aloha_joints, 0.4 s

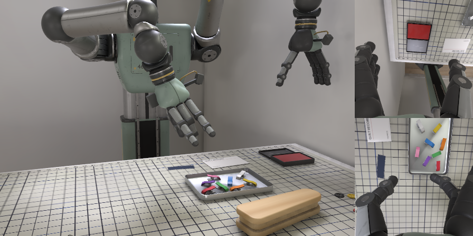R joints 99 22 -95 71 -72 21 138, 642 -43 131, 3 37 -93, 99 9 7, 59, tips 0 -39 145, 23 100 132, 0 37 147, -23 100 132. L joints 135 -15 129 86 69 45 -64, 578 342 250, 0 0 -100, 0 -100 0, 126, tips 0 76 145, 23 -74 147, 0 -74 147, -23 -74 147. Torso joints 745. Camera 1391 -296 331, -94 29 -20, 29 96 -1
[2.364, -0.255, 2.258, 1.498, 1.198, 0.786, -1.121, 1.00, 0.000, 0.076, 0.145, 0.023, -0.074, 0.147, 0.000, -0.074, 0.147, -0.023, -0.074, 0.147, 1.733, 0.378, -1.657, 1.247, -1.263, 0.365, 2.410, 0.47, 0.000, -0.039, 0.145, 0.023, 0.100, 0.132, 0.000, 0.037, 0.147, -0.023, 0.100, 0.132, 0.745]

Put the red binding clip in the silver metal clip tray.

[2.363, -0.256, 2.258, 1.499, 1.198, 0.786, -1.122, 1.00, 0.000, 0.076, 0.145, 0.023, -0.074, 0.147, 0.000, -0.074, 0.147, -0.023, -0.074, 0.147, 1.733, 0.384, -1.653, 1.260, -1.267, 0.366, 2.415, 0.47, 0.000, -0.040, 0.145, 0.023, 0.104, 0.128, 0.000, 0.038, 0.147, -0.023, 0.104, 0.128, 0.745]
